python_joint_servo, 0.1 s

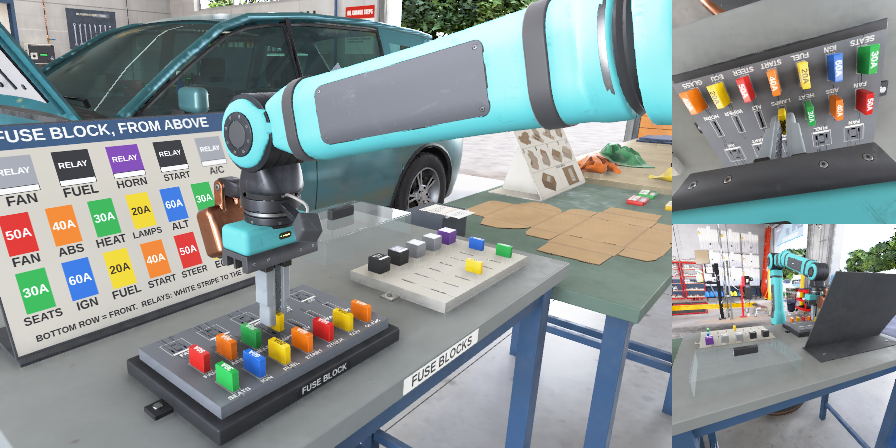R joints 10 -14 117 0 77 1, 503 -78 63, 0 0 -100, 19 98 0, 8. Camera 123 389 354, 51 -81 -28, -85 -53 1
arm.servo_j([0.174, -0.240, 2.041, 0.000, 1.339, 0.013])
arm.gripper.move(0.008)

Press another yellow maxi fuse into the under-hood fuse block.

arm.servo_j([0.174, -0.234, 2.069, 0.000, 1.306, 0.013])
arm.gripper.move(0.000)
